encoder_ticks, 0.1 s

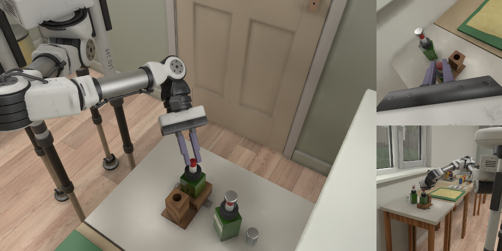R joints 50 107 -91 138 -127 98 114, 704 36 162, 71 -32 -62, -42 -91 -1, 16. Torso joints 593. Base. Camera 1055 -293 780, -51 47 -72, 68 73 -1
2616,3261,1011,3616,603,3158,3345,16,593,0,0,2048

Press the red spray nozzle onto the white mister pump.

2616,3260,1012,3613,608,3155,3342,28,593,0,0,2048
